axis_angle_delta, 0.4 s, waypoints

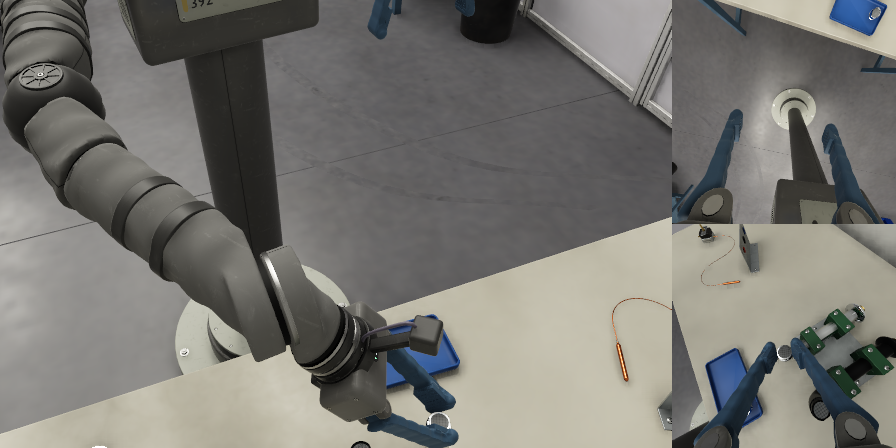R 794 -39 103, 32 56 -77, 86 -50 0, 22. L 374 182 311, 0 0 -100, 0 -100 0, 124. Camera 1003 -263 698, -62 31 -72, 45 89 0

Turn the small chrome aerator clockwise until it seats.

right position: 0.1 -0.1 0.0; rotation: -0.01 -0.02 -1.00 14.8; gripper: 1.4
left position: 0.0 0.0 0.0
